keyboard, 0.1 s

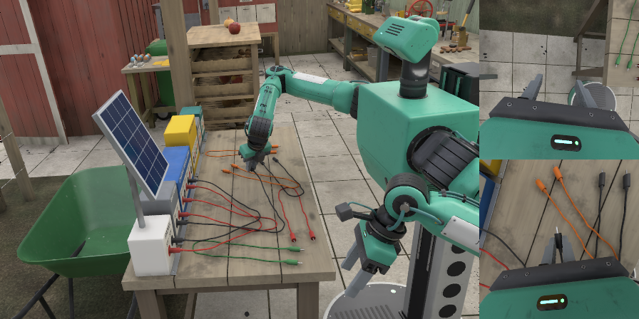R -9 688 1346, -20 91 37, 87 0 49, 13. L 178 577 617, -42 91 5, 13 0 99, 66. Base. Camera 1610, -3 44 90, 100 8 0

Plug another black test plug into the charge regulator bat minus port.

R> a9 r5 s10 q4 x13
